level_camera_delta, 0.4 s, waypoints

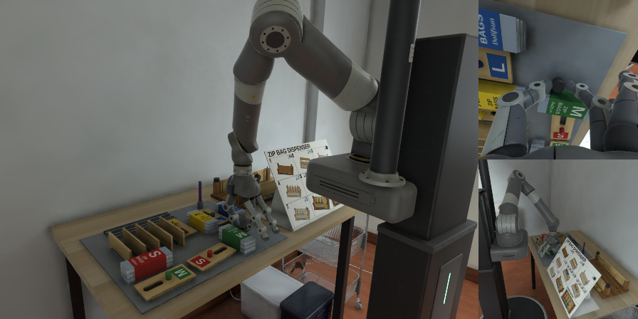R 15 443 920, 0 100 0, 78 0 -62, 22, tips 0 -24 175, 30 113 166, 0 21 178, -30 114 166. Base. Camera 493, 0 24 97, 100 -2 0

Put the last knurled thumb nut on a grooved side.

R442444533500455500485t500507498i500487507m500489496r500487508 B500500500
